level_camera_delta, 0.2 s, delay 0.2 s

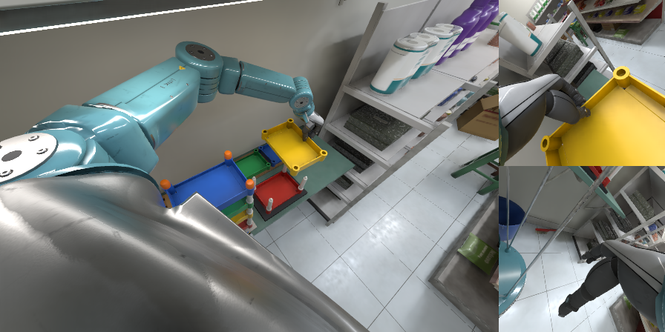R 245 859 -123, 6 100 1, 27 -2 96, 96, tips 15 -12 123, 21 106 124, 4 106 125. L 224 462 484, -9 100 -1, -89 -9 -44, 0, tips 16 -43 123, 21 -54 124, 4 -54 124. Base. Head 38 53. Camera 1602, 0 80 60, 100 0 0

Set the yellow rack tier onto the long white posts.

R500500500t500500500i500500500 L492504493498464500500t506456468i499530481m502517489 B500500500
